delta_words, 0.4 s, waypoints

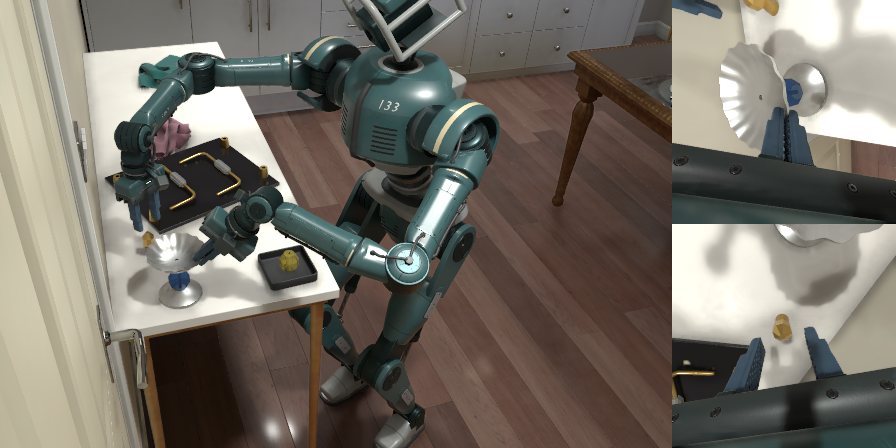R -387 956 1260, 3 100 -5, -49 -3 -87, 46. L -244 952 1130, -66 75 8, 74 67 -9, 4. Base. Camera 1066, 3 60 80, 100 -4 0

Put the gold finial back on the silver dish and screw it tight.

R left 8 away 7 tipaway 3 ccw 6 tipleft 1 L down 3 tipaway 1 close 4 B500500500
